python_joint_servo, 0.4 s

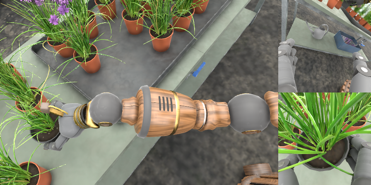R joints 48 7 59 3 -50 92, 884 -324 854, 83 -8 -55, -9 -100 0, 81, tips 0 -53 145, 23 45 147, 0 45 146, -23 42 147. L joints 25 33 59 100 -80 30, 645 346 752, 42 -84 -34, -72 -53 44, 126, tips 0 76 145, 23 -74 147, 0 -74 147, -23 -74 147. Torso joints 614. Camera 589 -128 1379, 5 -47 -88, -99 8 -10
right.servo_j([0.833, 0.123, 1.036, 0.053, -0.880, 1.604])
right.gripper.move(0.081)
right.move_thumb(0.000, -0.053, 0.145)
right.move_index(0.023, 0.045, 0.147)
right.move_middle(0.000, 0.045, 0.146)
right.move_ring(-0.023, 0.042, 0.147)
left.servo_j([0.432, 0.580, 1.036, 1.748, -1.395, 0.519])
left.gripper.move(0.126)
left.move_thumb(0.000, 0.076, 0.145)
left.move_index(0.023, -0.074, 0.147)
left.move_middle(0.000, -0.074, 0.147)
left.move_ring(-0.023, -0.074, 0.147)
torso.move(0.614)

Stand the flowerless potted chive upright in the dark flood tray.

right.servo_j([0.821, 0.127, 1.063, 0.049, -0.893, 1.615])
right.gripper.move(0.066)
right.move_thumb(0.000, -0.039, 0.145)
right.move_index(0.023, 0.036, 0.146)
right.move_middle(0.000, 0.034, 0.146)
right.move_ring(-0.023, 0.035, 0.146)
left.servo_j([0.430, 0.581, 1.039, 1.749, -1.395, 0.519])
